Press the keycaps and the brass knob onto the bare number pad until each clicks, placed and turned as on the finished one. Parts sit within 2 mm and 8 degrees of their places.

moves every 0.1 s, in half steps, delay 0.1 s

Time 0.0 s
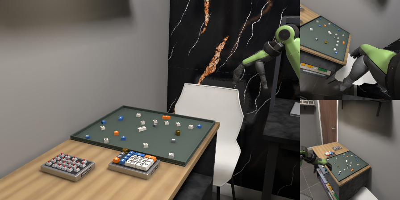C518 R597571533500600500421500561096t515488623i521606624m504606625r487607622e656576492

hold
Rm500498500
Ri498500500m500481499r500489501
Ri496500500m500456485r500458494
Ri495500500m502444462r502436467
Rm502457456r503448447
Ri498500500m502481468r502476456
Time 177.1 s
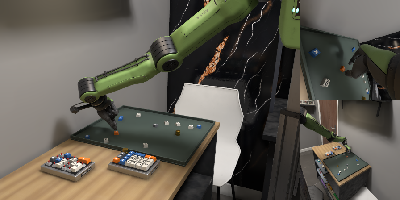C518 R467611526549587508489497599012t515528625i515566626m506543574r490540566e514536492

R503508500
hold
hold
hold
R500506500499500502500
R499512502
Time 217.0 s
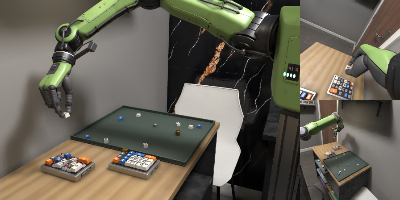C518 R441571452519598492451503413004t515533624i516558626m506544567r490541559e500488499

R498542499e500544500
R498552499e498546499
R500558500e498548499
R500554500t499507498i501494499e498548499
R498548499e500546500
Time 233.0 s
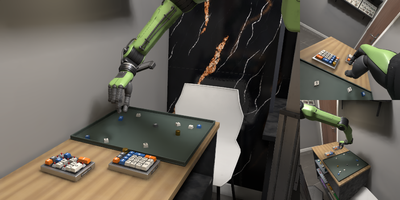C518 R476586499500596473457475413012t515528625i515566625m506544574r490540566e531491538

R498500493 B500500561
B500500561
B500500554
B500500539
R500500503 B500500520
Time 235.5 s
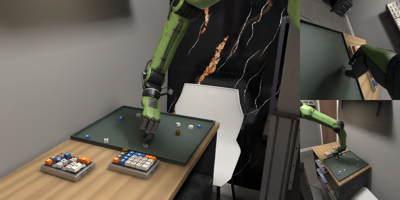C518 R498611499467594493521500402012t515528625i515566625m506544574r490540566e534499529

hold
hold
hold
R500502500
R500504500
R500504500
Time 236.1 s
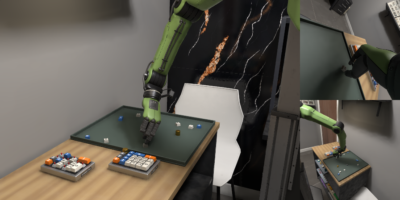C518 R498612499467594493519500402012t515528625i515566625m506544574r490540566e535500529

hold
hold
R498500499
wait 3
R500504500
R500514500e497514500
R500524500e498524499
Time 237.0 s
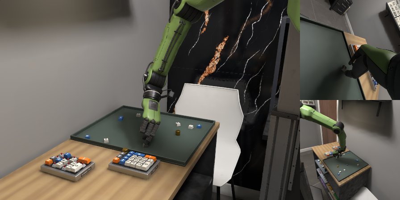C518 R498613499467594493519500402012t515528625i515566625m506544574r490540566e535501529

R500524500e500524500
hold
hold
hold
hold
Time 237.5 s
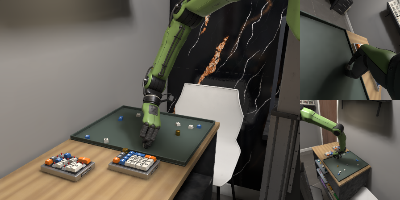C518 R498617499467594493519500402012t515528624i515566625m506544574r490540566e535505529

hold
Rt500506500i500497500
hold
Ri500496500
Rt500505500i500496500
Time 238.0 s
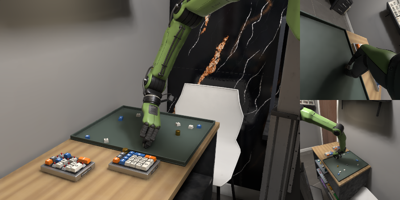C518 R498617499467594493519500402008t515532625i515564625m506544574r490540566e535505529

Rt500504500i500496500
Rt500503500i500501500
Rt501504498i501497499m500500499
Rt501505498i501495498m500500497r500500497
Rt501506498i501493498
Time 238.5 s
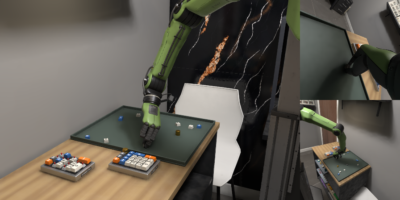C518 R498617499467594493519500402003t515535624i516562625m506544574r490540566e535505529

Rt500504499i500495499m500500497r500500497
Rm500500497r500501498
Rm500500497r500501498
hold
hold
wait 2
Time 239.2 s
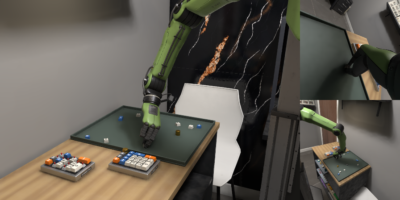C518 R498617499467594493519500402003t515535624i515561625m507544569r490541561e535505529

R500492500500498497500
R498484499499494494500
R498478499497492490500
R496476502496494489500
R485476506497502485500
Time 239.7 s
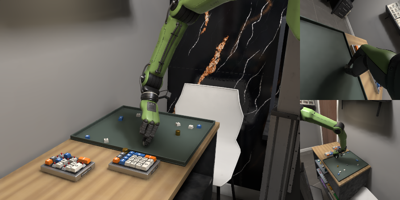C518 R498614499472596491523497403003t515535624i515561625m507544569r490541561e532502528

R470476509499512482500
R451476510500522480500
R438478505502528481500
R427486496507532488500
R422496489508536496500
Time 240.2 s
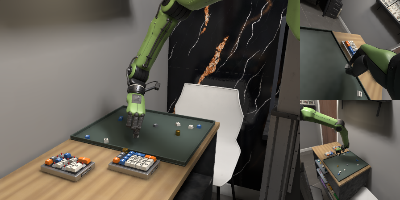C518 R487608501487599494506495400003t515535624i515561625m507544569r490541561e524499525

R423502485509536505500
R427506483509536507500
R431506484510536510500
R434506487509536512500
R439506487506536512500
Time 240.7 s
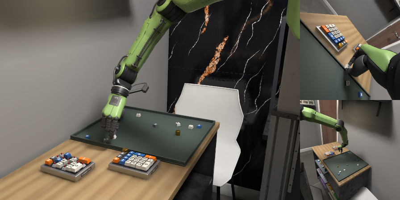C518 R467608498483598508473503404003t515535624i515561625m507544569r490541561e520500521

R443504488506536512500t501505499i501495499m500500499r500500499
R449502490507536511500t501506499
R453500491507536511500m500500498r500501498
R458498492504536511500
R461496492503536510500t500504499i500496499
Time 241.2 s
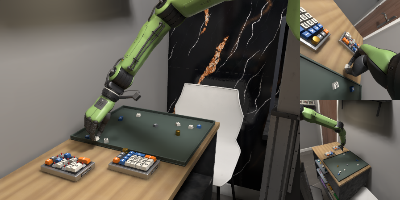C518 R453608496478596520442504418003t515535625i516561626m507544567r490542559e519504519

R466496491501536511500m500500501r500500501
R470496489501536511500
R473494486501536511500
R474494482501536511500
R478494480501536511500
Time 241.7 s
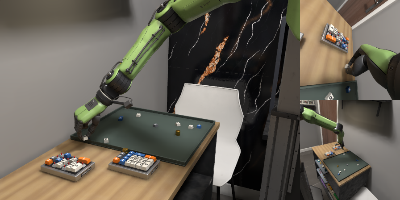C518 R444607493477593529418498442003t515535625i515561626m507544568r490542560e519508517

R479492476501536511500
R479490471501536511500
R482490468503536510500
R487488465502536507500
R488484463501538506500
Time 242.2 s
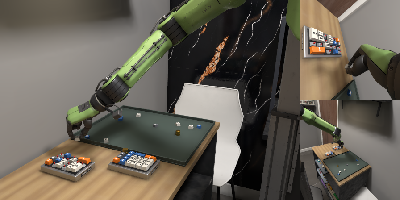C518 R440605487480591537404490472003t515535625i515561626m507544568r490542560e521518512

R491484460499538504500
R493484457499538502500
R495482455498538499500
R496482453497538498500
R498482450494536495500
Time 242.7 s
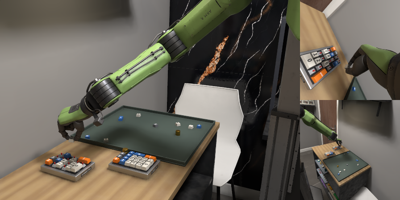C518 R438601476492591541401488507003t515535625i515561626m507544568r490542560e520530500

R500482449492536494500
R501482447491536493500
R501484447491534493500
R500486454492528494500
R502488466495520493500
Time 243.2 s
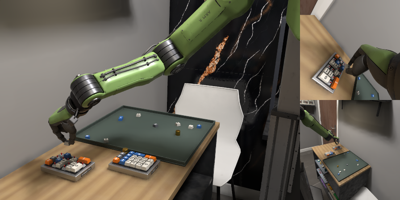C518 R439597461510594533408496539003t515535625i515561626m507544568r490542560e516537483

R502494481498510496500
hold
hold
hold
R500510500e500510503
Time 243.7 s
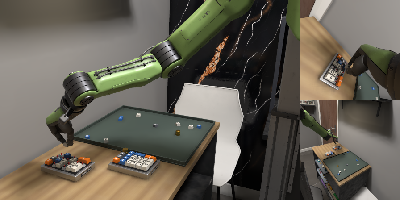C518 R439596458514594530411499545003t515535625i515561626m507544568r490542560e514538477

R500526500e502528501
R500542500500500500500e500542500
R498548499e501544498
R500546497e500544500
R501536498e500538500
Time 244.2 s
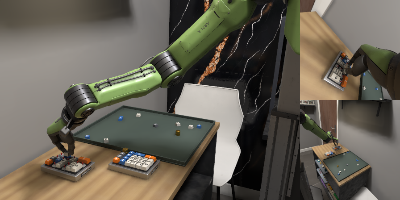C518 R439605458514594530411499545003t515535625i515561626m507544568r490542560e514545477

R501518498e499522502
R500504500
hold
hold
hold
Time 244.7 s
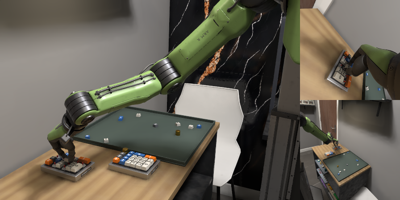C518 R439608458514594530411499545003t515535625i515561626m507544568r490542560e514550477

R503504500499498502500
R503506500499494502500
R503506500
R500504500499498502500
hold
R500502500
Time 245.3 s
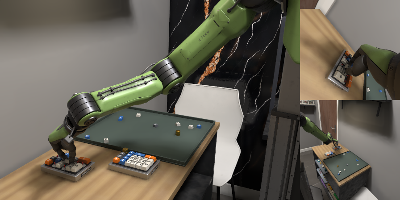C518 R439610458512595530410498543003t515535625i515561626m507544568r490542560e514551478

hold
hold
Rt500502499i500497499
Rt501500500i500499500
Rt500498500i500502500
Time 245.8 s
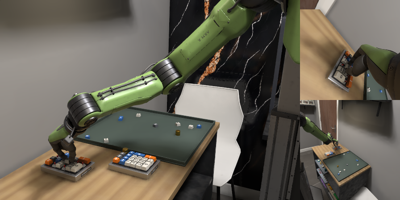C518 R439610458512595530410498543003t515535625i515561626m507544568r490542560e515551478

Rt500497500i499503500
Rt500495500i499504500
hold
Rt501495501i500504500
hold
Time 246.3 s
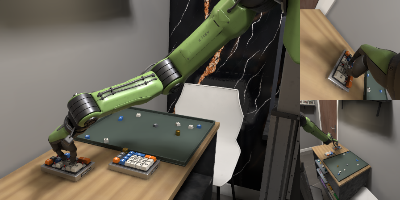C518 R439610458512595530410498543008t514532624i515565626m507544568r490542560e515551478

Rt501497501
Rt501496500i500499500
R502498501i500498500
R503496500
R500494500
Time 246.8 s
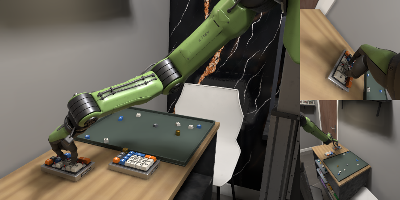C518 R440610458512595530410498543013t515528624i515566626m507544568r490542560e515551478

Rt500501500i500499500m500500502r500499502
R500498500500500500500r500499504
Rm500501503r500499505
Rt500501500i500499500m500500502
R502498497502502494500m500500502
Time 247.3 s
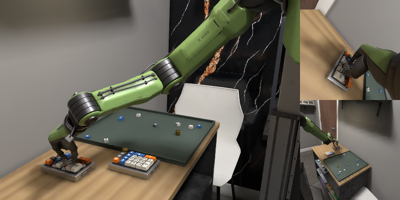C518 R440609458512595530410498543012t515528624i515565626m507545570r490541564e514551478

R505496494506506487500m499500502r500500501
R509498489507506478500m499500502
R511500489507502475500
R510500490505498481500m500500502
hold
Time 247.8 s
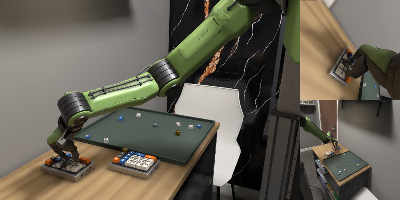C518 R442609456528590534412510546011t515529624i515565626m506544573r490541566e512550471

R503498500501500498500m500499501
hold
R500500500
R500504500
R500512500e500510500
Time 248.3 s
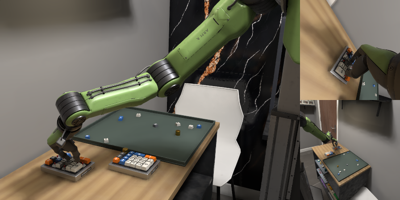C518 R442608456529589535412511545011t515529624i515565626m506543574r490541566e511550470

R500516500e500518500
R501516498e500516500
hold
Ri500501500
hold
hold
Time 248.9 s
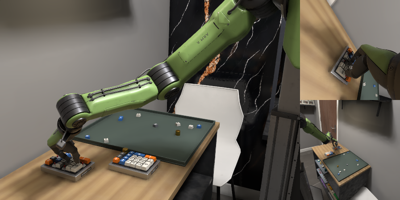C518 R442610456528589535411510545010t515529624i515564625m506543574r490541566e511553470

hold
R501510498
R501502498i500502501e501490496
R501496498e501486496
Re501488496
hold
Ri500499500
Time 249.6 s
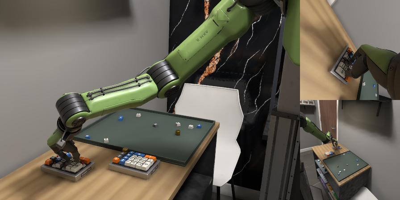C518 R443609456529589535412511545011t515529624i515565626m506543574r490541566e511551470

hold
hold
R500494500t500499500i500501500
R500488500
R500484500
R499484502502498501500
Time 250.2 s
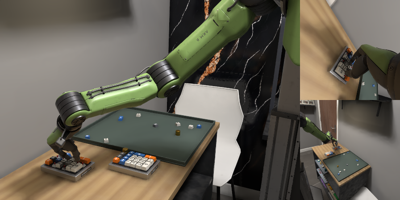C518 R442608456529589535412511545012t515528625i516565626m506543574r490541566e511551470

R491480511502492507500
R482478519503484512500
R476476527504478518500
R474476533504472524500
R473480540504470524500
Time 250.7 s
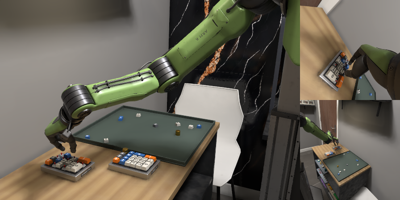C518 R438602460514590541406500534012t515528625i516565626m506543574r490541566e512549477

R474488546504470524500
R476496553503470522500
R477504558500470520500
R480510561498468516500
R486514560496464512500
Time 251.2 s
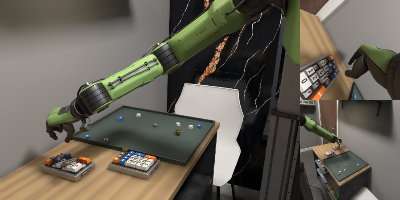C518 R430600474484589543402479506012t515528625i516565626m506543574r490541566e514540498

R491518557493464505500
R495520552491466498500
R501520547488468493500
R507518543487468487500
R509518543487470485500
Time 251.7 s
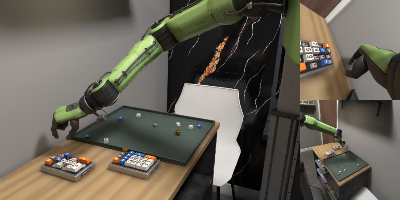C518 R428605488472592529405478477012t515528625i516565626m506543574r490541566e514523512

R514516544486474482500
R520512546486476479500
R524508547486476479500
R529504551487478477500
R537502557489478479500
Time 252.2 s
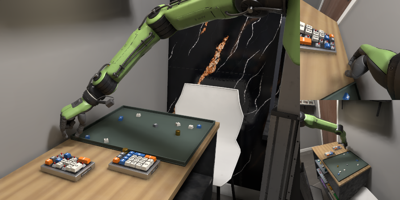C518 R433609499484598512410491457012t515528625i516565626m506543574r490541566e512513515

R544498560489480476500
R555494563489480476500
R562490567489482476500
R571488568487482477500
R578486569487484477500
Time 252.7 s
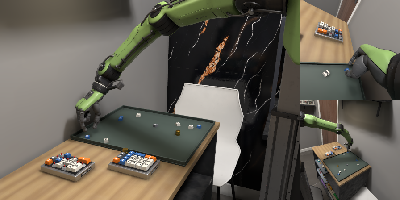C518 R447608516504600500419504442012t515528625i516565626m506543574r490541566e513510517

R582484567488486480500
R586486565488488483500
R589490562488490486500
R592496557489492489500
R596500553487494490500
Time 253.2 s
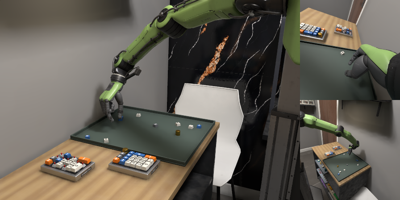C518 R470605533520598491427508432012t515528625i516565626m506543574r490541566e520513522

R598508547487494494500
R600514541488496499500
R602522535489498501500
R601524526489498501500
R583522517492498501500
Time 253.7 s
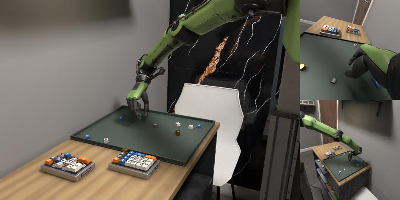C518 R496609544522596481430502429012t515528625i516565626m506543574r490541566e533520527

R558516510494500501500
R530514503499500502500
R511512499502500501500
R501506498
R500502500
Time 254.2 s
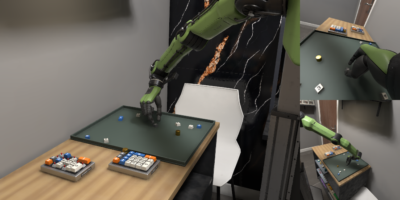C518 R507613546521595478430499428012t515528625i516565626m506543574r490541566e541525529

hold
hold
R500504500502502501500
R499510502503502502500
R500514500505502504500
R500516500505502504500
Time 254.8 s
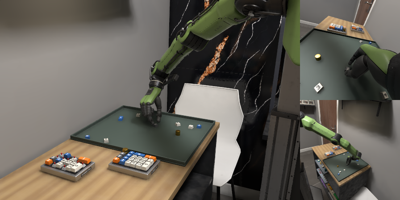C518 R507614546520596479429499429012t515528625i516565626m506543574r490541566e541525528

R500514500
R501508498502502501500
R501504498502502501500
hold
hold
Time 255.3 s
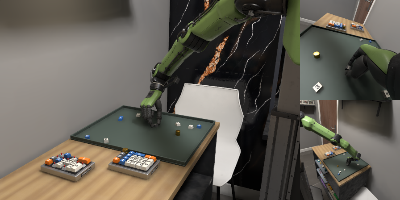C518 R507617546518597481428500430012t515528625i516565626m506543574r490541566e542526528

R500500500
Rt500505500i500494500
Ri500493500
Rt500506500i501492500
Rt500505500i501492499
Rt500502500i501496499
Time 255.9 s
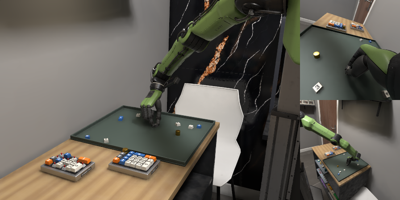C518 R507617546518597481428500430005t515532625i516560626m506543574r490541566e542526528

Rt500506498i501492497m500500498r500500498
Rm500500497r500500497
Rt501508498i501491498
Ri501492498m500500497r500500497
hold
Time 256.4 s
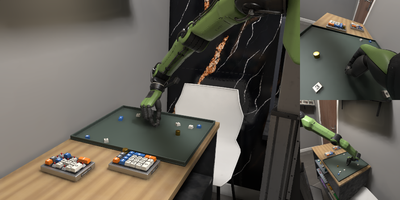C518 R507617546518597481428500430004t515532625i516558626m506543571r490541563e542526528

Rm500500497r500500497
hold
Rm500500497r500501498
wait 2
R500492500498498499500
R500484500497498498500
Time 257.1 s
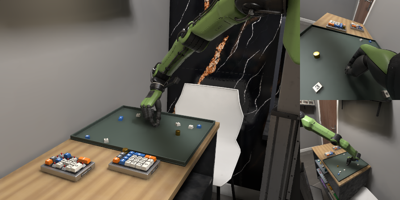C518 R507617546518597481428500430004t515532625i516558626m506544567r490542559e542526528

R500480500495498496500t501507498i501494498
R496476499494498495500
R471470492495504491500m500500501r500500501
R442466483496512486500
R419466470494518482500
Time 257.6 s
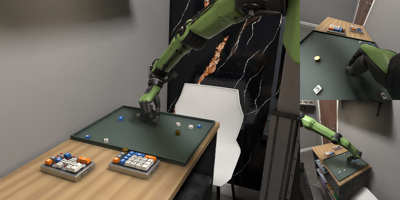C518 R505611546522595478428500430004t515532625i516558626m506544567r490542559e540524528

R408468458495522481500
R404474450497522485500
R406482444499522489500
R410490437499522492500
R411496432499524494500
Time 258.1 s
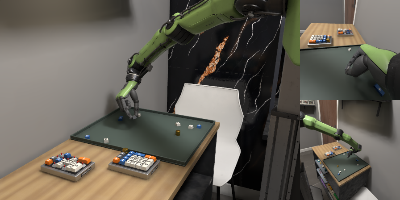C518 R482604534531590469418509444004t515532625i516558626m506544568r490542560e527518524

R413500429500524497500
R417504427500524500500
R420504424500524503500
R424504422501524506500
R425504418499526507500
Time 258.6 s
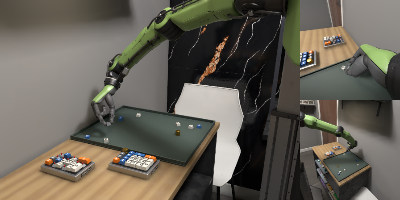C518 R459604515527589462408512463004t515532625i516558626m506544568r490542560e518514519

R427502418499528507500t501507498i501493498
R430502417497532508500t501508498i501492498
R434500415497534510500m500500499r500500499
R443500420497536510500
R452496429497536510500
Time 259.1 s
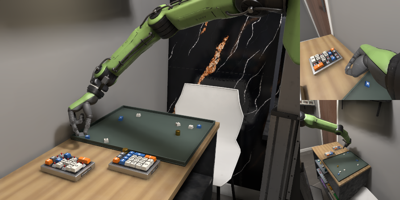C518 R440604492510589456401505489004t516533625i516558626m506544567r490542560e513513515

R460496444497538510500
R467498454497538510500t501507499i501493498
R476500466497538510500t501506499
R479498476497538510500m500500501r500500501
R482498484499538512500
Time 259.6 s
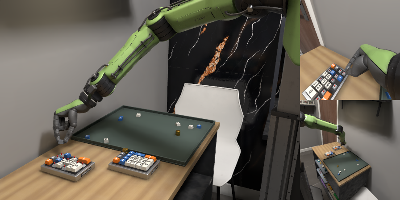C518 R429603478486588454403497523004t516532625i516558626m506544567r490542559e511515514

R486500489499538512500
R487500494500536510500
R485500496500536510500
R486500499499538507500
R488500499501540506500
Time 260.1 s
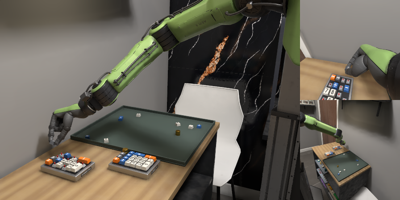C518 R424603476463585461417489554004t516532625i516558626m506544568r490542560e514524512

R490500500500540503500
R491498498499538502500
R492496497500538500500
R493496492500538497500
R496496489499538494500
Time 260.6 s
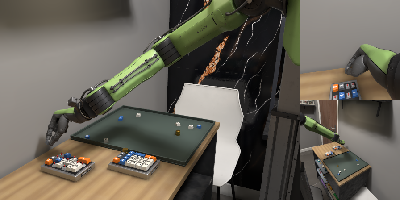C518 R421603476450583477442487580004t516532625i516558626m506544568r490542560e516536504

R499494489498538493500
R500492487496538492500
R503490487497538490500
R504488485496538489500
R504488485496536489500
